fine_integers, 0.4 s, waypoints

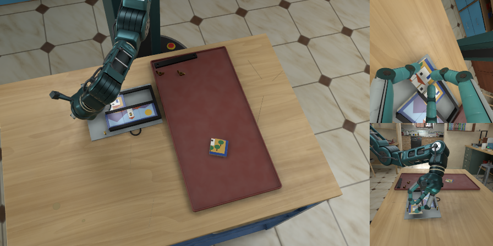R 325 -416 60, -55 18 -82, -12 95 29, 34, tips 0 -33 152, 7 4 144, -31 18 153. Base. Camera 907 -517 1028, -32 29 -90, 58 81 5
32455,-41584,5977,2704,-25446,-3280,3386,0,-3287,15245,650,375,14417,-3058,1766,15259,0,0,0

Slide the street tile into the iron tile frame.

32588,-41192,3888,2694,-25457,-3275,1859,0,-1245,14513,615,413,14421,-546,358,14150,0,1,1
